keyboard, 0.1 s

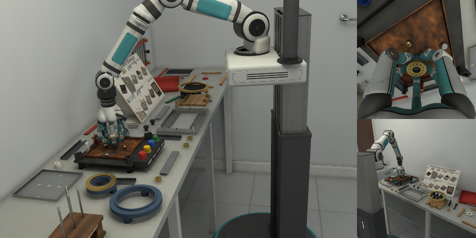R -317 651 1448, 0 100 0, -99 0 13, 34, tips 0 -25 145, 24 -7 146, 14 20 145, -14 21 145, -23 -8 145. Base. Camera 735, -3 37 93, 100 8 0

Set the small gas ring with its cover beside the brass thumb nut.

> r11 x15
